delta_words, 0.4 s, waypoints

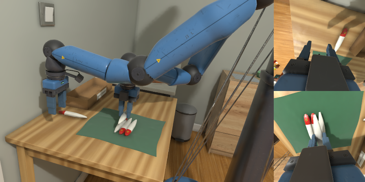R -10 387 725, 0 100 0, -96 0 28, 23. L -274 362 675, 0 100 0, 21 0 98, 54. Base. Camera 1220, 4 36 93, 99 -11 0

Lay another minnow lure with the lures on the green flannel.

R down 22 close 8 L right 0 B500500500
